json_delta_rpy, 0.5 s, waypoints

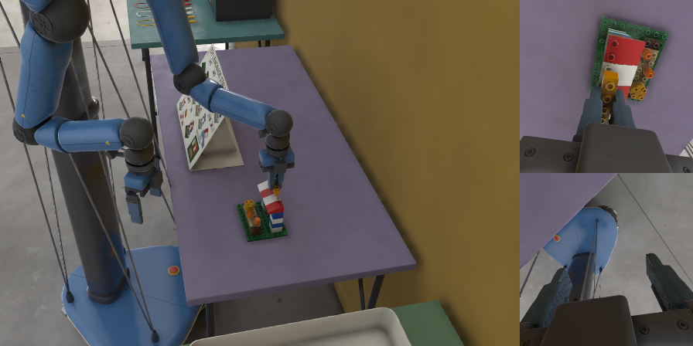R 230 -231 1024, 0 0 -100, 0 -100 0, 94. L 483 85 905, 0 0 -100, -84 -54 0, 15. Base. Camera 752 -1089 1969, -20 74 -65, 96 29 4

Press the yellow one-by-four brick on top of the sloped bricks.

{"right": {"position": {"x": -0.4, "y": 0.2, "z": 0.4}}, "left": {"position": {"x": 5.2, "y": -2.6, "z": -0.2}, "rotation": {"roll": 0.2, "pitch": -0.5, "yaw": -1.3}, "grip": 0.00}, "base": {"forward": -0.1, "left": 0.0, "turn_left": 0.0}}
